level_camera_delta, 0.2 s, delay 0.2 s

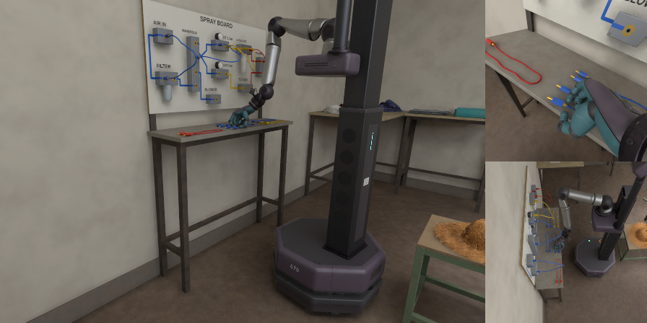R -24 215 1467, -18 92 -35, -89 0 46, 10, tips 18 29 106, 17 65 108, 6 43 74, -10 40 66, -22 39 60. Base. Camera 996, 0 25 97, 100 -2 0

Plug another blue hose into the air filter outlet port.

R495506502500500500501t500500500i500501500m500500500l500500500 B500500500
